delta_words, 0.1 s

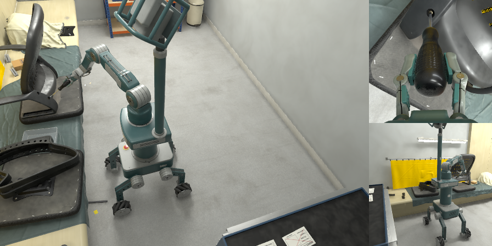R -770 1231 1386, -76 60 -26, -64 -63 44, 31. Base. Camera 1569, 7 75 65, 100 -9 0

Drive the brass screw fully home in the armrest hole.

R down 1 tipaway 22 ccw 17 tipleft 8 close 31 B500500500
